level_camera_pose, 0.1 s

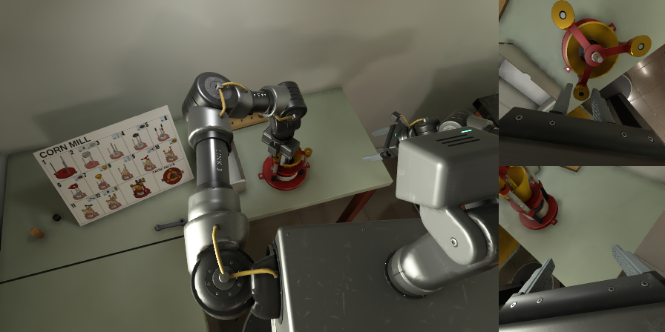R 458 992 658, -56 79 27, 44 0 90, 108. L 116 953 580, 0 100 0, 78 0 -63, 35. Base. Camera 1128, 2 87 50, 100 -2 0
R614748414444579527544500590108 L529738395500600500578500437035 B500500500

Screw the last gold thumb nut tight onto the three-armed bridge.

R614748415 L529738395500600500599500484035
